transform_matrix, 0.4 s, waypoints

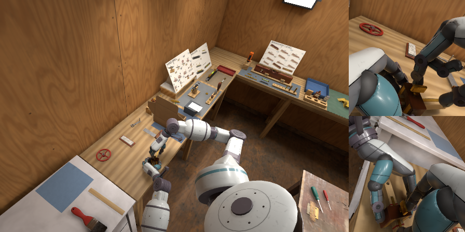R 340 -556 81, 4 3 -100, 83 55 5, 20, tips 21 30 153, 23 85 154, 9 55 93. L 355 -528 33, -26 -79 -55, -95 31 1, 50, tips 22 -22 153, 30 -92 154, 6 -92 154. Base. Camera 370 128 1191, -11 -69 -72, -99 5 11
right matrix: -0.550 0.834 0.041 0.340 0.835 0.549 0.026 -0.556 -0.001 0.049 -0.999 0.081; gripper: 0.020; thumb: 0.021 0.030 0.153; index: 0.023 0.085 0.154; middle: 0.009 0.055 0.093
left matrix: -0.165 -0.952 -0.257 0.355 -0.529 0.306 -0.792 -0.528 0.833 0.005 -0.554 0.033; gripper: 0.050; thumb: 0.022 -0.022 0.153; index: 0.030 -0.092 0.154; middle: 0.006 -0.092 0.154
base: 0.000 0.000 0.000

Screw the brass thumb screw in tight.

right matrix: -0.788 0.615 0.030 0.355 0.616 0.787 0.036 -0.539 -0.001 0.047 -0.999 0.081; index: 0.022 0.085 0.154; middle: 0.009 0.054 0.092
left matrix: -0.163 -0.952 -0.258 0.356 -0.530 0.305 -0.792 -0.529 0.832 0.008 -0.554 0.032; gripper: 0.035; thumb: 0.024 -0.057 0.144; index: 0.029 -0.071 0.149; middle: 0.006 -0.078 0.150
